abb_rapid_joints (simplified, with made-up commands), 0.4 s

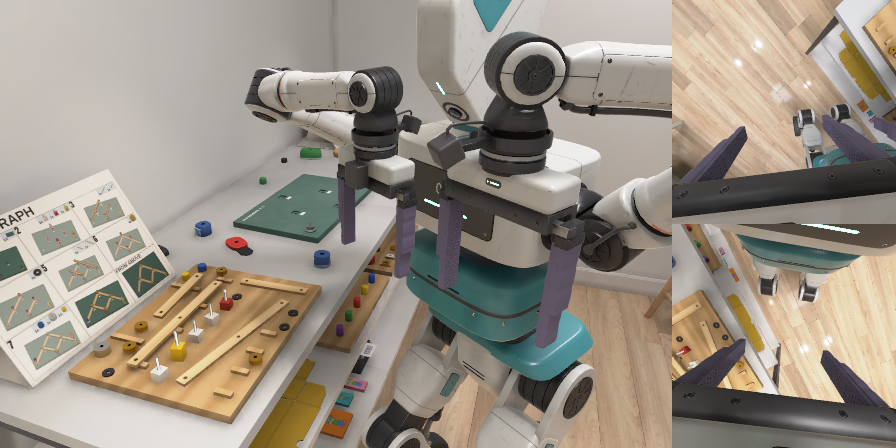R joints 120 14 -80 105 -57 98 -85, 307 -3 1041, 0 0 -100, 0 100 0, 128. L joints -10 138 37 105 -39 94 -143, 352 267 1106, 0 0 -100, 0 -100 0, 128. Torso joints 270. Base. Camera 776 570 1442, -51 -74 -43, -82 57 -2
T_ROB_R: MoveAbsJ [119.7,14.4,-80.5,104.5,-57.5,97.8,-85.1], v10, fine, tool0;
T_ROB_R: g_MoveTo 128.0;
T_ROB_L: MoveAbsJ [-9.5,138.4,37.2,104.6,-38.5,94.1,-142.7], v10, fine, tool0;
T_ROB_L: g_MoveTo 128.0;
Set_torso [270.1];
Set_base [0.0,0.0,0.0];

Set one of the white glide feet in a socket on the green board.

T_ROB_R: MoveAbsJ [119.6,14.3,-80.5,104.4,-57.6,97.8,-85.2], v20, fine, tool0;
T_ROB_L: MoveAbsJ [-9.5,138.1,37.1,104.6,-38.7,94.1,-142.8], v30, fine, tool0;
Set_base [9.4,0.0,-1.1];
